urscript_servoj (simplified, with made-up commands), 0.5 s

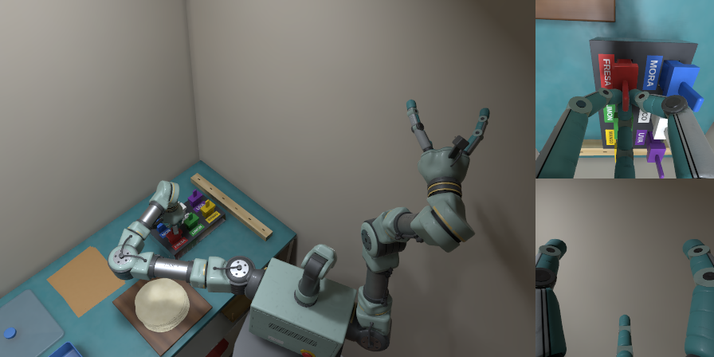R joints 164 -16 34 57 32 -147 164, 230 -145 982, 96 21 18, 27 -86 -44, 142, tips 0 -82 147, 71 41 147, -71 41 147. L joints 94 111 -87 115 -128 117 67, 224 581 135, 3 1 -100, -20 98 0, 5, tips 0 12 146, 9 -5 146, -7 -4 146. Torso joints 381. Base. Camera -511 -8 1533, 62 19 -76, 37 -93 7
right: servoj([2.8577, -0.2803, 0.5948, 0.9939, 0.5650, -2.5652, 2.8665])
right: rq_move(0)
right: set_thumb([0.000, -0.082, 0.147])
right: set_index([0.071, 0.041, 0.147])
right: set_middle([-0.071, 0.041, 0.147])
left: servoj([1.6372, 1.9324, -1.5178, 2.0127, -2.2398, 2.0385, 1.1702])
left: rq_move(246)
left: set_thumb([0.000, 0.012, 0.146])
left: set_index([0.009, -0.005, 0.146])
left: set_middle([-0.007, -0.004, 0.146])
set_torso([0.381])
set_base([0.000, 0.000, 0.0000])

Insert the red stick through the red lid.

left: rq_move(216)
left: set_thumb([0.000, 0.020, 0.146])
left: set_index([0.016, -0.009, 0.146])
left: set_middle([-0.016, -0.009, 0.146])
set_base([0.000, 0.000, -0.0002])
